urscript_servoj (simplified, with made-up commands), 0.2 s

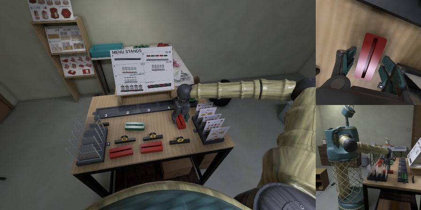R joints 94 67 69 118 83 74 59, 615 -348 3, 0 0 -100, -12 -99 0, 72. Torso joints 693. Base. Head -19 44. Camera 128 -28 679, 68 -23 -69, -32 -95 0
servoj([1.6333, 1.1703, 1.1991, 2.0631, 1.4443, 1.2830, 1.0274])
rq_move(91)
set_torso([0.693])
set_base([0.000, 0.000, 0.0000])
set_head([-0.3301, 0.7674])

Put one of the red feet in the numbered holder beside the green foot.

servoj([1.6388, 1.1714, 1.1915, 2.0645, 1.4430, 1.2780, 1.0285])
set_torso([0.692])
